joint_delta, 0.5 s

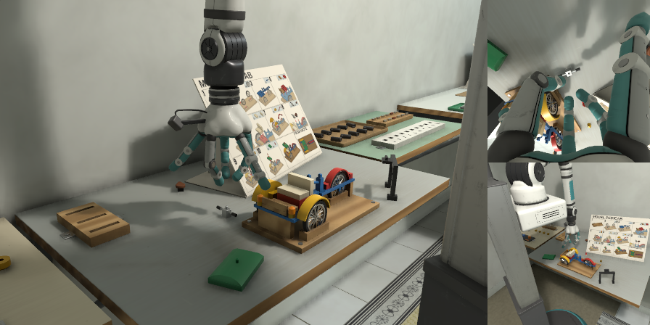R joints -34 67 109 7 5 83, 396 231 92, -2 0 -100, 56 -83 -1, 27, tips 0 -22 147, 109 -35 133, 13 17 147, -12 17 147, -111 -36 131. Torso joints 976. Base. Camera -358 525 388, 87 -38 -31, -41 -91 0

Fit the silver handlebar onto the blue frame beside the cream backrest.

R497557460455475685499t500500500i504499496m500500500r500499500l498499498 B500500500
